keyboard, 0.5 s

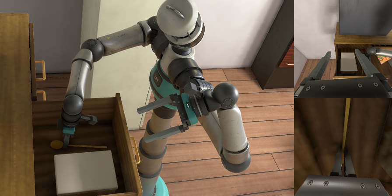R -95 1247 882, -9 100 -1, 6 0 -100, 6. L 140 823 672, -85 50 -15, -25 -13 96, 80. Camera 1260, 13 72 68, 98 -17 0

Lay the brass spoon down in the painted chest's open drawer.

R> z20
